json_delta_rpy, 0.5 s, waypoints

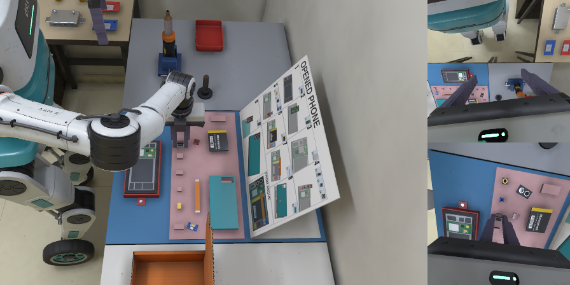R 470 -150 22, 0 0 -100, 99 -12 0, 21. L 292 90 285, 0 0 -100, 0 100 0, 128. Base. Camera 398 -758 981, 15 52 -84, 98 -17 7

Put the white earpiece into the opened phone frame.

{"right": {"position": {"x": -49.0, "y": 2.3, "z": 36.1}, "rotation": {"roll": 0.1, "pitch": -0.1, "yaw": -0.6}, "grip": 0.11}, "left": {"position": {"x": -0.1, "y": 0.0, "z": 0.0}}, "base": {"forward": -0.2, "left": 0.0, "turn_left": 0.0}}
